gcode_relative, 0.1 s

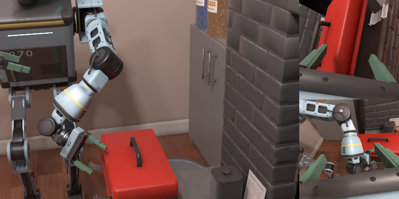R 528 -22 521, -30 85 -42, 95 31 -4, 110. L 585 193 169, 52 73 -44, -1 -52 -86, 96. Camera 1935 105 949, -90 19 -38, 21 98 -2

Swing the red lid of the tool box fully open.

T2 G91 G1 X1.1 Y9.0 Z-3.4
